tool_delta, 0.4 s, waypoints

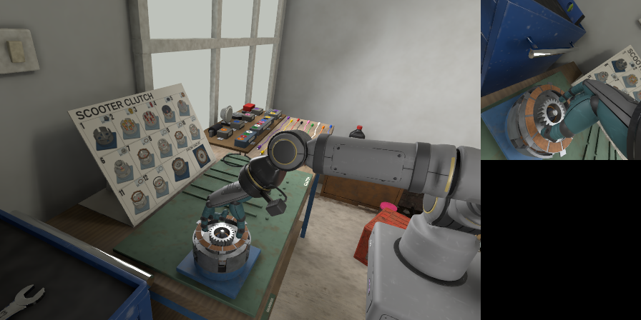R -9 363 408, 0 100 2, -98 0 20, 38, tips 13 5 105, 13 75 107, 5 36 61. Base. Camera 1279, 3 45 89, 100 -7 0

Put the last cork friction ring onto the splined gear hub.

R500500505500500500496t500501500i500495499m500500497 B500500500
